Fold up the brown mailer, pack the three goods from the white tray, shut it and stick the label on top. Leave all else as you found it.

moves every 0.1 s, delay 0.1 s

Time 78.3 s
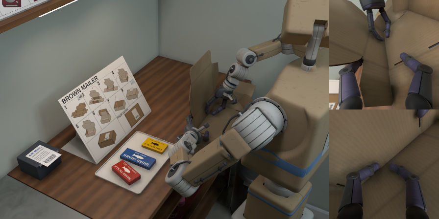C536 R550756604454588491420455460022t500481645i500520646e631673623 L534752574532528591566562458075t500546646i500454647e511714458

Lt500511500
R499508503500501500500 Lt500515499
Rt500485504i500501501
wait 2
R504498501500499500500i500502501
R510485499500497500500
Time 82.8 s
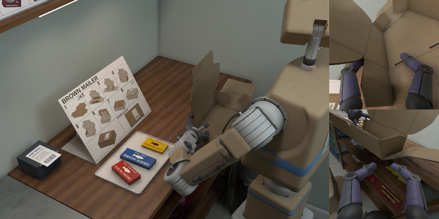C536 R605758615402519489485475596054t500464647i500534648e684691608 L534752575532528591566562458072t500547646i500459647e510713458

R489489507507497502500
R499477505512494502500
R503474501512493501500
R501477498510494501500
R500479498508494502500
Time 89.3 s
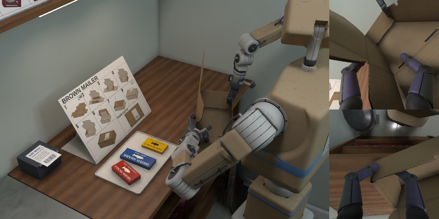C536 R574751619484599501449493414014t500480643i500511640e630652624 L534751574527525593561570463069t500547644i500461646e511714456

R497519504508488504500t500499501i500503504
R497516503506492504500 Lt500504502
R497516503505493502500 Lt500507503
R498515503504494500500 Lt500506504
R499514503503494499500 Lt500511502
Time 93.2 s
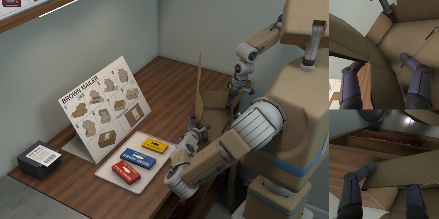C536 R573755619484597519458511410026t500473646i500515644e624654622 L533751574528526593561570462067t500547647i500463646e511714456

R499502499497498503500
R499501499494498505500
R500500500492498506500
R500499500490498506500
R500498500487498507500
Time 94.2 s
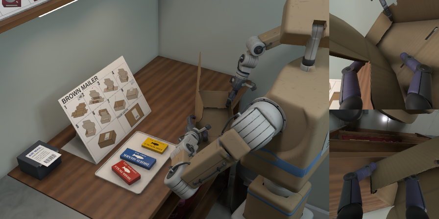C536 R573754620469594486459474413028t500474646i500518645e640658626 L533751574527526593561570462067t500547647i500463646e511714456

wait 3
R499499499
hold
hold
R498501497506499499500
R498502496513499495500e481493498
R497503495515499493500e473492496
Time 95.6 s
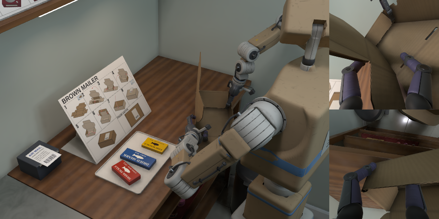C536 R572756619483597517458508410026t500473646i500516644e625655623 L533751574527526593561570462067t500547647i500463646e511714456

R500501499498498503500
R500500499494498505500
R500499500492498505500
R500498500490498506500
R501497501487498508500
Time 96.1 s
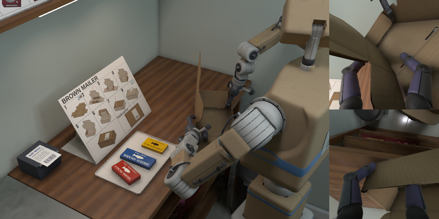C536 R572756619481597513458503409027t500473646i500516644e628655624 L533751574527526593561570462067t500547647i500463646e511714456

R501497501485499509500
R501497502484499509500
R501496503484498509500
R500496502490498507500
Rt500506499i500493499
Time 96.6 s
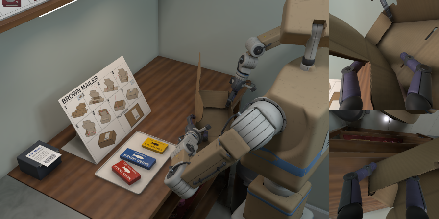C536 R573754619469594487459475412029t500474646i500519646e641658626 L533751574527526593561570463067t500547647i500463646e511714456

hold
hold
Ri500493498
hold
R500499500499499501500
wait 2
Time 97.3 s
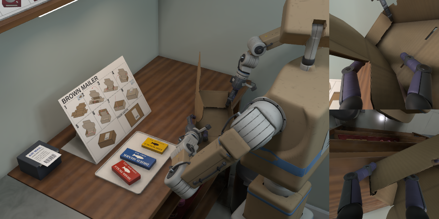C536 R573754619467593484460471413028t500473646i500518646e642658626 L533751574527526593561570463067t500547647i500463646e511714456

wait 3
Rt500479500i500499500
Rt500471501i500499500
Rt500472500i500501500
Rt500474496i500501500
Rt500495498i500499500
Rt500504500i500499500
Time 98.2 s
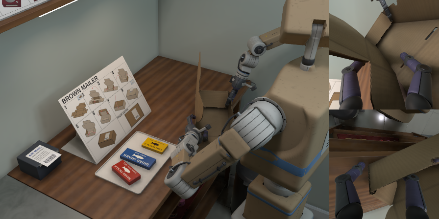C536 R572754619467593484461471413060t500442646i500519646e642658626 L533751574527526593561570463067t500547647i500463646e511714456

R501499500t500510502
Rt500507501
hold
hold
hold
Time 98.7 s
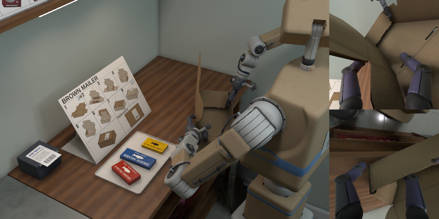C536 R572754619467593484461471413054t500448646i500519646e642658626 L533751574527526593561570463067t500547647i500463646e511714456

hold
R502499501
hold
R502500500
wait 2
R501493502502503499500
R499488504503504499500
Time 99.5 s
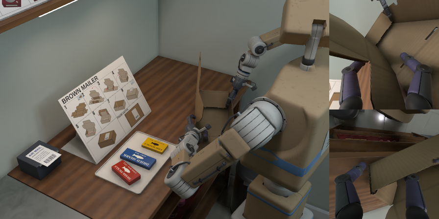C536 R573754619467593484461471413055t500448646i500520646e642659626 L533751574527526593561570462068t500547647i500463646e511714456

R495487505501499500500
R493490506498495501500e492493499
R492494505497492501500
R493498503498491501500
R493499501500491501500
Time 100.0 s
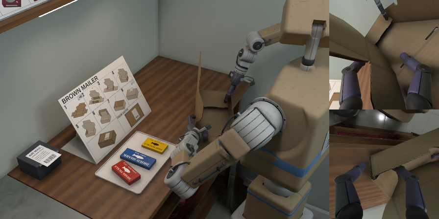C536 R570749622467593482464470411055t500448646i500520647e640655626 L533751574528526593561570462068t500547647i500463646e511714456

R493500501500491500500
R490500501500490500500
R488500501500488500500
R490499501500490500500
R492499501500493500500
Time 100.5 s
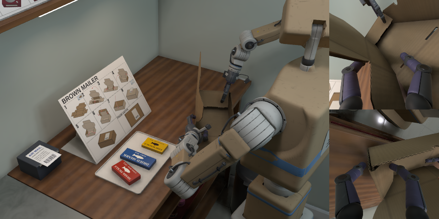C536 R565749623471593475482470406055t500448646i500520646e631655625 L533751574528526593561570462068t500547647i500463646e511714456

R495499501
hold
hold
hold
R500502501502500500500t500508500i500501500
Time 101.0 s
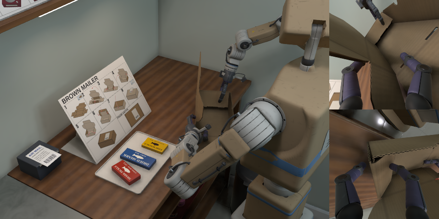C536 R562749623473593474488470405055t500448646i500520646e627655623 L533751574528526593561570462068t500547647i500463646e511714456

R500505502504499499500
R500505502505499499500
R500505503505500499500t500505500
R500505503505500499500t500505500
R499505502506500499500t500505500i500500501
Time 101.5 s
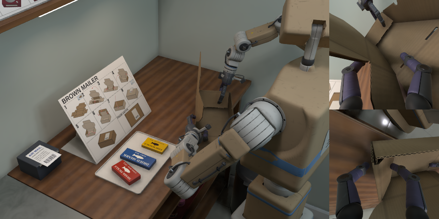C536 R562751624474595480489477403047t500458646i500522646e626656623 L533751574528526593561570462068t500547647i500463646e511714456

R499506502506500499500t500505500i500500501
R499505502505500499500t500505500i500499500
R500504503505499499500t500505500
R500503503506499499500t500505500i500499499e495504500
R500502502506499499500t500505500
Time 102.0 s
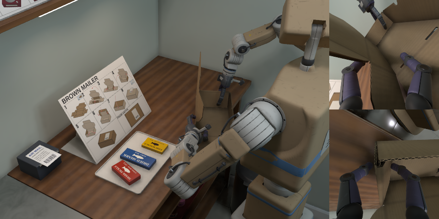C536 R561754626476597489490487401041t500465646i500523647e623656622 L533751574528526593561570462068t500547647i500463646e511714456

R500501502506498499500t500505500
R499502503506498500500t500505500i500499500
R499502503506499500500t500506500i500500501
R500501503505499500500t500506500i500499500
R500500503504500501500t500506500i500499500
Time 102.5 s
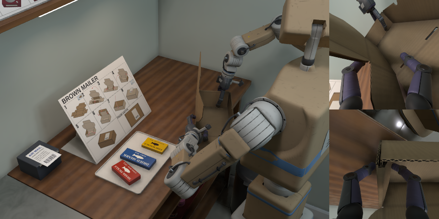C536 R560755627477597499492497400035t500473646i500525647e622656622 L533751574528526593561570462068t500547647i500463646e511714456

R500500502504500501500t500506500
R500500501504500501500t500506500
R500500501504500500500t500506500i500499500
R501500501504500500500t500506500
R501500501504500500500t500506500
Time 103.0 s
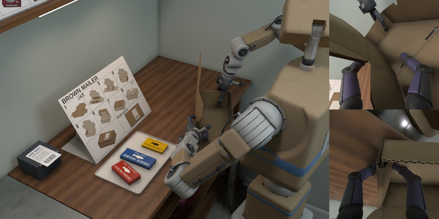C536 R560756628477597506493504400027t500483646i500527647e622656621 L533751574528526593561570462068t500547647i500463646e511714456

R501500501504501500500t500506500
Rt500506500i500498500e498504500
Rt500510495i500482494
Rt500520489i500466486
Rt500527483i500454476
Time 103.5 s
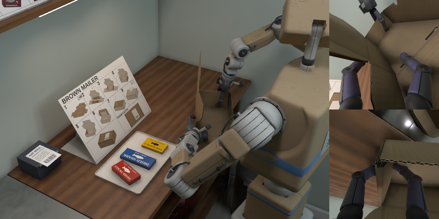C536 R560756628477597510492508401022t500488646i500527647e621656621 L533751574528526593561570462068t500547647i500463646e511714456

Ri500456477
Rt500527484i500460479
Rt500526485i500473487 Lt500504499
Lt500506498
Lt500509497
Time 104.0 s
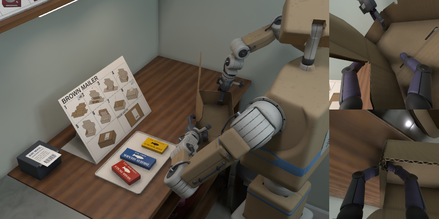C536 R560756629477597511492509401003t500493644i500512643e622657621 L534751574528526592561570462067t500545646i500461646e511714456

Lt500515497
R500498496t500525484i500471485 Lt500521497
R506498494500503500500 Lt500524498
R513498491500507500500
R519498488499509500500 Lt500504502
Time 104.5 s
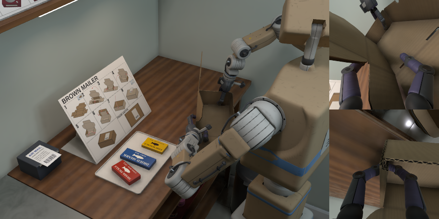C536 R562756629477597512488509401003t500493644i500512643e623657622 L534751575527526593561570463067t500546644i500462646e511714456

R522499485499511500500 Lt500506503
R523499483500513500500 Lt500508504
R521498483500512500500 Lt500513502
R518498483499511500500 Lt500522500
R514499485499509500500 Lt500529495
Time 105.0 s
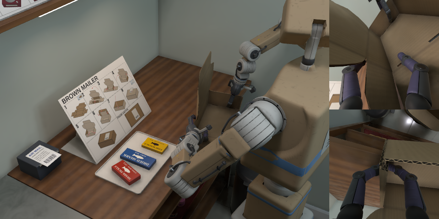C536 R575756623480597517467509406003t500493644i500512643e630657624 L534751574528527592560570461062t500542648i500463647e511714456

R507499490 Lt500527495
hold
Rt500526483i500473485
hold
R499498495500500500500
R499499495504500498500
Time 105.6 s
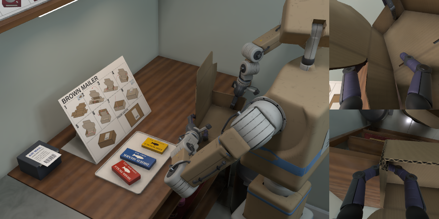C536 R578756621481597517461509408003t500493644i500512643e632657625 L534751575528526592560570462065t500547647i500465646e511714457

R498501495508500496500
R498502494510500495500
R498503494509500496500
R499503495506500497500t500526483i500474487
R499503496
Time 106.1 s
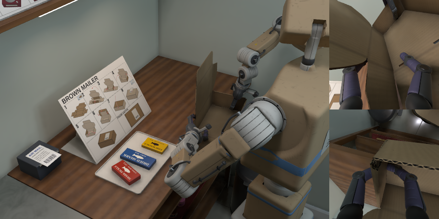C536 R578756620487594532461525411003t500492645i500511642e621658621 L534751575528526592560571462065t500547647i500465646e511714457

Ri500476488
hold
hold
Rt500515492i500487495
Rt500499500i500499500
Rt500498500i500502500
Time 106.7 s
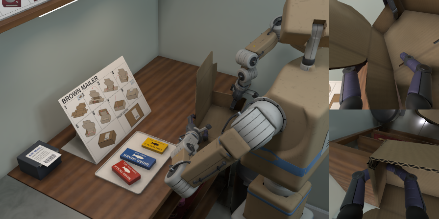C536 R578756620488594533461526411003t500491645i500511642e620658621 L534751575528526593560570462065t500547647i500465646e511714457

Rt500497500i500505501
hold
hold
R501499499t500500499i500498500
hold
R500497500496500502500
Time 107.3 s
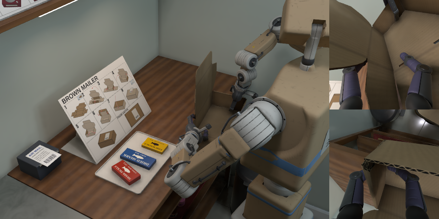C536 R577757619488594533462526411012t500486645i500515643e620658621 L534751575528526593560570462066t500547647i500465646e511714457

R498492502490500504500
R497489504486500506500t500501500i500499500e531492510
R497488505484500507500e533493509
R497488505484499508500e533496508
R496488505484499508500
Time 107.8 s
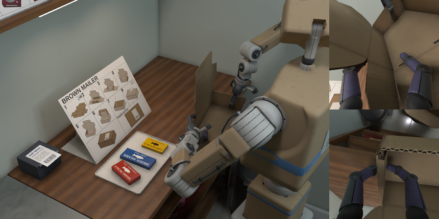C536 R576754620481597514460506408010t500486645i500513643e632656625 L534751575528526593560570462066t500547647i500465646e511714457

R496488505484500507500
R497489504484500507500
R497480504487500506500i500498499
R497463505
R498465508i500497498
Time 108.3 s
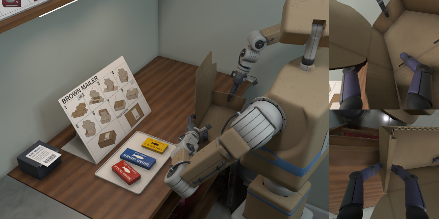C536 R573747622468594487462475411010t500487645i500514644e644655627 L534751575528526593560570462066t500547647i500464646e511714457

R498482512
R499501511t500495501i500502502
R499511506t500494501i500506503
R500512500t500494501i500507504
R501508499
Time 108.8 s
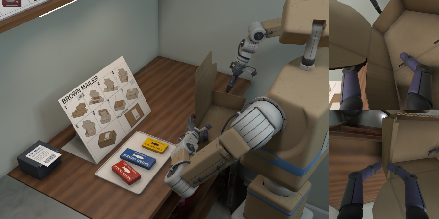C536 R572740628468594486462473411014t500483646i500514644e644652626 L534751575528526593560570462066t500547647i500464646e511714457

R502507498i500508504
Ri500509504
R501499497i500511505
R501487496i500512506
R496478488500503502500i500513505e505488499
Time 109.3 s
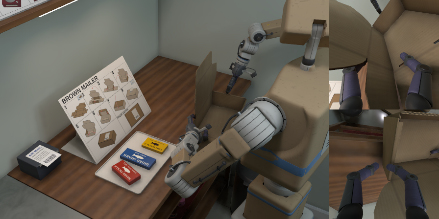C536 R572741628468594485462473411016t500480646i500513644e644653626 L534751575528526592560570462066t500547647i500464646e511714457

R490478476501508505500
R486486471500510505500i500499499
R486495476497510503500i500496498
R485501479495510502500i500495498
R485502481494509502500
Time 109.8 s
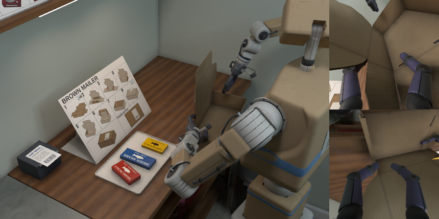C536 R567733618461591489452470417026t500480646i500523647e646650626 L534751575528526593560570462066t500547647i500464646e511714457

R487505482494508501500
R487512483495509501500
R487517483495509501500
R488519484494509501500
R488523485494511501500
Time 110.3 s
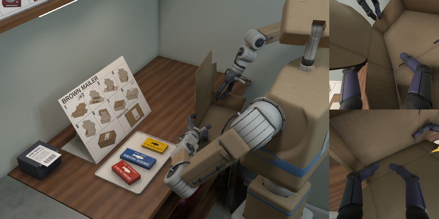C536 R559739608457589487440461431024t500480646i500520646e639656626 L534751575528526593560570462066t500547647i500464646e511714457

R488531486493514499500
R491528489494512499500e485517496
R496513495e493506498
Re498503499
R501499499500500500500
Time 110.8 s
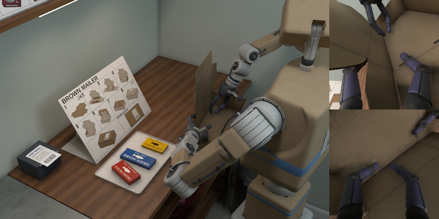C536 R553752602455588486428455447024t500480646i500520646e632664624 L534751575528526593560570462066t500547647i500464646e511714457

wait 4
R500498499
hold
R500498499
hold
hold
R506482504504493501500 L501510496500500505500
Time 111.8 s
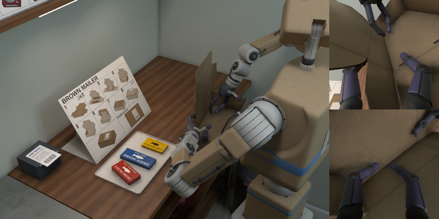C536 R553752602455588486428455448024t500480646i500520646e632665624 L534751575528526593560570462066t500547647i500464646e511714457

R511466510507487502500 L502510496500500507500
R514467513507488501500 L502510496501500508500t500504499
R514474514506490499500 L502510496501500508500t500507499
R513477515506490499500 L500509497501500507500t500510498
R513479515505490499500 L498507498501500507500t500518498
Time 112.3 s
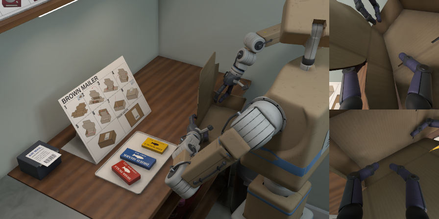C536 R559739607456589487439460432024t500480646i500520646e639656626 L535751575527526593556574463063t500543646i500463647e511714456

R513486516505491499500 L498506498501500506500t500525497
R514493519506491499500 L498507497t500529497
R514496519505491498500e508492500
R514497519505491498500e505491499
R515504523503490496500 Lt500505501
